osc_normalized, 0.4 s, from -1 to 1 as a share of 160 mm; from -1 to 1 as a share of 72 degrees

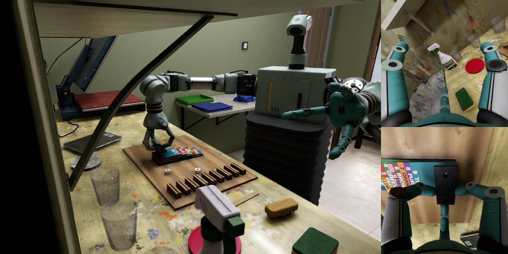R 505 -356 59, -2 2 -100, 59 -81 -3, 37, tips 0 -26 133, 26 15 132, -20 12 132. L 541 197 287, 91 -40 -8, -41 -90 -16, 142, tips 0 82 147, 71 -41 147, -71 -41 147. Base. Camera 1116 298 445, -74 -59 -32, -62 78 -1

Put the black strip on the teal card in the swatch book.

[-0.003, 0.006, -0.023, 0.002, 0.008, -0.007, 0.70, 0.000, 0.000, 0.000, 0.000, 0.000, 0.000, 0.000, 0.000, 0.000, 0.000, 0.000, 0.000, 0.000, 0.000, 0.000, -1.00, 0.000, 0.000, 0.000, 0.000, 0.000, 0.000, 0.000, 0.000, 0.000, 0.000, 0.000, 0.000]
